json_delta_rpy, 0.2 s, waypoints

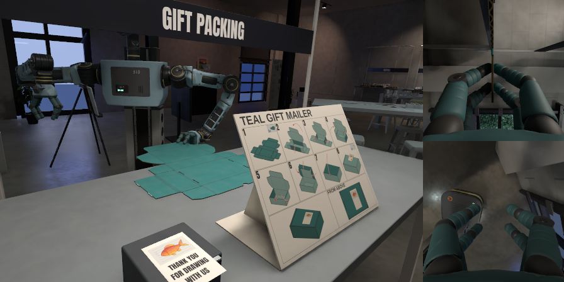R 374 -276 136, 5 0 -100, 24 -97 1, 39, tips 19 -28 131, 19 27 131, -19 27 131, -19 -27 131. L 260 283 8, 90 -43 0, 0 0 100, 0, tips 19 5 129, 19 -8 131, -19 -7 130, -19 5 131. Base. Camera 1457 467 349, -97 -3 -26, -4 100 3

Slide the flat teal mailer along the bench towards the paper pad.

{"right": {"position": {"x": -0.2, "y": -0.1, "z": 0.1}, "thumb": {"thumb_x": 0.0, "thumb_y": 0.1, "thumb_z": 0.0}, "index": {"index_x": 0.0, "index_y": -0.1, "index_z": 0.4}, "middle": {"middle_x": 0.0, "middle_y": -0.1, "middle_z": 0.4}, "ring": {"ring_x": 0.0, "ring_y": -0.3, "ring_z": 0.1}}, "left": {"position": {"x": -16.7, "y": 19.2, "z": -0.4}, "rotation": {"roll": 0.0, "pitch": 0.1, "yaw": -0.5}, "thumb": {"thumb_x": 0.0, "thumb_y": -16.6, "thumb_z": -9.5}, "index": {"index_x": 0.0, "index_y": 29.3, "index_z": -18.8}, "middle": {"middle_x": 0.0, "middle_y": 28.9, "middle_z": -19.9}, "ring": {"ring_x": 0.0, "ring_y": -28.7, "ring_z": -19.8}}, "base": {"forward": 0.0, "left": 0.2, "turn_left": 0.0}}
